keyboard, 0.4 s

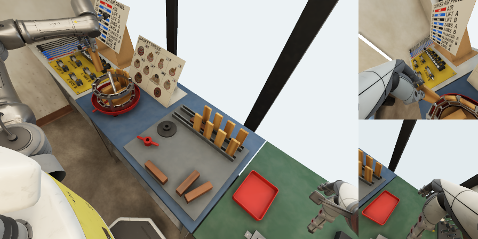R 377 477 112, 0 100 0, 71 0 70, 104, tips 9 -10 133, 25 112 135, 7 113 135, -11 113 131. L -436 463 849, 1 100 0, 75 0 -66, 7, tips 16 -37 135, 26 -59 136, 7 -61 136, -11 -47 60. Base. Camera 782, 3 77 64, 100 -3 0

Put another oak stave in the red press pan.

L> d1 f44 w3 k1 q2 x7
